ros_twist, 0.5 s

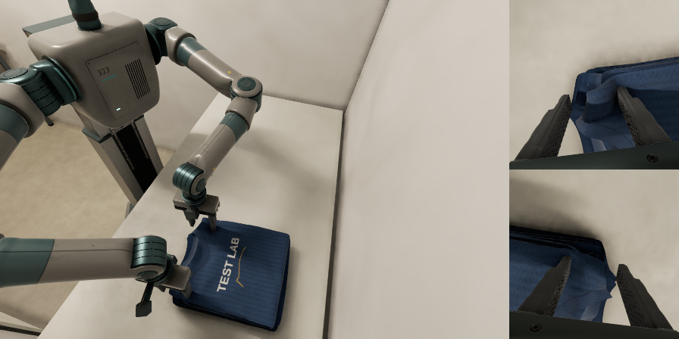R 611 -356 86, 0 0 -100, -93 -36 0, 64. L 538 -154 82, 0 1 -100, 93 36 0, 65. Base. Camera 877 -399 839, -33 56 -76, 84 54 4

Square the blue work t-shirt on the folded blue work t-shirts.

right_twist: {linear: {x: -0.040, y: -0.016, z: -0.002}, angular: {x: 0.00, y: 0.00, z: 0.00}}
right_gripper: {position: 0.064}
left_twist: {linear: {x: 0.000, y: 0.000, z: 0.000}, angular: {x: 0.00, y: 0.00, z: 0.00}}
left_gripper: {position: 0.064}
cmd_vel: {linear: {x: 0.000, y: 0.000}, angular: {z: 0.000}}
